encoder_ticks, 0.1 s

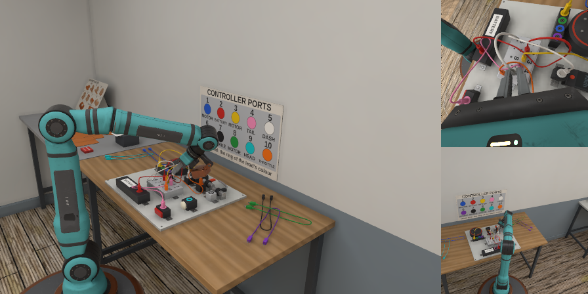R joints 34 -6 110 24 110 36, 446 -156 129, -23 62 -75, 93 36 1, 12. Base. Camera -463 -1189 725, 72 61 -33, 66 -75 3
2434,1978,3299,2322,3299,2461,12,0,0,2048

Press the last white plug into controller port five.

2438,1984,3328,2318,3270,2444,0,0,0,2048
